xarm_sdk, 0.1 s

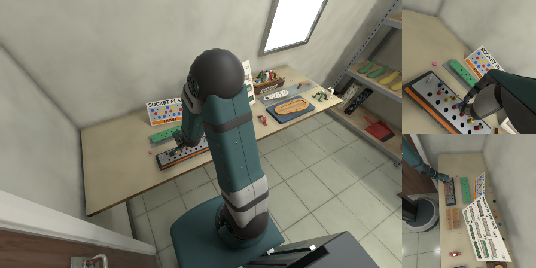R 489 61 914, 3 0 -100, 99 11 3, 1, tips 15 35 124, 16 57 126, 6 45 62. Base. Head -23 52. Camera 9 144 1621, 57 -24 -79, -38 -92 0
arm.set_servo_cartesian([488.8, 60.5, 913.9, 178.6, 0.3, 96.4])
arm.set_gripper_position(8)
arm.move_thumb(15.2, 35.4, 124.2)
arm.move_index(15.8, 57.5, 125.7)
arm.move_middle(6.4, 45.0, 62.4)
base.move(0.0, 0.0, 0.0)
head.move(-22.6, 51.9)

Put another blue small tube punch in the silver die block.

arm.set_servo_cartesian([487.7, 97.1, 886.8, 178.3, -0.1, 100.9])
arm.set_gripper_position(0)
arm.move_thumb(16.2, 44.1, 121.6)
arm.move_index(17.1, 49.0, 122.7)
arm.move_middle(6.4, 44.9, 62.2)
base.move(-0.1, 0.0, 0.0)
head.move(-22.5, 52.0)
